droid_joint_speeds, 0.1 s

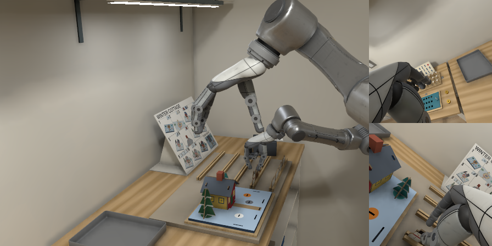R joints -4 31 -13 122 4 -77 41, 506 -373 902, 4 -1 -100, 96 -28 4, 5, tips 16 35 135, 17 66 136, 7 47 80, -11 43 71. L joints 56 66 -35 133 61 -96 68, 589 251 1248, 0 0 -100, -100 0 0, 104, tips 9 10 133, 25 -112 135, 6 -113 135, -11 -113 131. Torso joints 850. Base. Camera 574 996 1465, 14 -95 -27, -99 -13 -3

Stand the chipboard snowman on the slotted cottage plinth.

[-0.02, -0.04, -0.04, -0.21, -0.01, 0.14, -0.03, 0.95, 0.000, 0.000, 0.000, 0.000, 0.000, 0.000, 0.000, 0.000, 0.000, 0.000, 0.000, 0.000, 0.00, 0.00, 0.00, 0.00, 0.00, 0.00, 0.00, 0.00, 0.000, 0.000, 0.000, 0.000, 0.000, 0.000, 0.000, 0.000, 0.000, 0.000, 0.000, 0.000, -0.001, 0.000, 0.000, 0.00]
